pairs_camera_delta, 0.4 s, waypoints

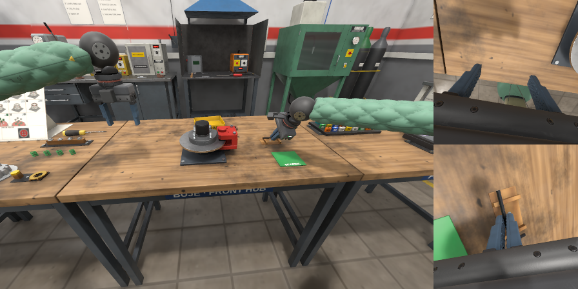R 272 -36 755, -19 45 87, -6 -89 44, 5. L -320 -79 542, 0 85 53, 100 -2 3, 80. Base. Head -6 31. Camera 409, 0 -85 -53

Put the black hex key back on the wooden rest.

R: position x=+1 y=+17 z=+10 rotation rx=+0.1 ry=-0.2 rz=-1.3 grip=-5 | L: position x=+0 y=+0 z=+0 rotation rx=+0.0 ry=+0.0 rz=+0.0 | base forward=+0 left=+0 turn_left=+0.0
